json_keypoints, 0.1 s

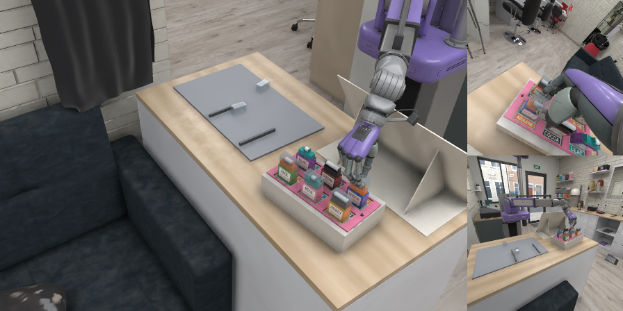R 683 424 1038, -2 14 -99, 99 13 0, 20, tips 15 29 122, 24 64 123, 6 65 123, -8 29 66, -17 31 58. Base. Camera 1454 959 1869, -44 -61 -65, -82 58 1
{"arm": {"points": [685.0, 406.4, 1156.9, 662.7, 421.2, 1038.2, 702.7, 426.4, 1038.2], "thumb": [14.6, 29.0, 122.3], "index": [23.8, 64.1, 122.9], "middle": [6.3, 64.6, 122.9], "ring": [-7.8, 29.5, 66.3], "little": [-17.0, 30.7, 58.5]}, "base": [0.0, 0.0, 0.000]}

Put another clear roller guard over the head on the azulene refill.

{"arm": {"points": [684.0, 408.6, 1155.7, 669.3, 424.4, 1037.0, 694.5, 427.7, 1037.0], "thumb": [15.0, 37.1, 120.2], "index": [23.3, 59.7, 122.4], "middle": [6.6, 61.3, 121.7], "ring": [-8.3, 28.8, 65.4], "little": [-15.9, 30.8, 59.9]}, "base": [0.2, -0.2, 0.000]}
